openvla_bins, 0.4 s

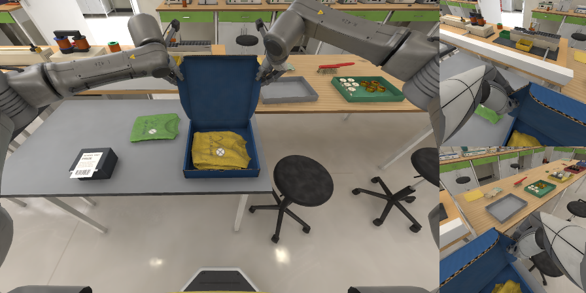R 155 -265 672, -42 29 86, 82 -28 50, 0, tips 18 45 134, 21 58 135, 6 59 135, -12 50 129. L -156 -267 674, 48 36 80, 70 40 -60, 0, tips 17 -43 134, 20 -56 135, 7 -57 134, -11 -56 130. Base. Head 0 49. Camera 622, 0 -66 -76

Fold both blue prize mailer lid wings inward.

126 139 121 138 132 144 0 127 128 128 128 128 128 128 128 128 128 128 128 132 140 121 137 117 107 0 127 128 128 128 128 128 128 128 128 128 128 128 128 128 128 128 128
